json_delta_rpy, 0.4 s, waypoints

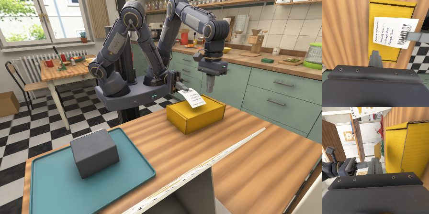R 477 40 142, 99 -9 -11, -11 1 -99, 0. L 570 90 162, 4 -1 -100, -100 9 -4, 0. Base. Camera 947 -424 419, -72 50 -49, 58 81 -2

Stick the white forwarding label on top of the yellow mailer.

{"right": {"position": {"x": 1.1, "y": 10.5, "z": -0.7}, "rotation": {"roll": 0.0, "pitch": 0.1, "yaw": 0.0}}, "left": {"position": {"x": 0.0, "y": -0.2, "z": 0.0}, "rotation": {"roll": 0.1, "pitch": 0.0, "yaw": 0.0}}, "base": {"forward": 0.0, "left": 0.1, "turn_left": 0.0}}
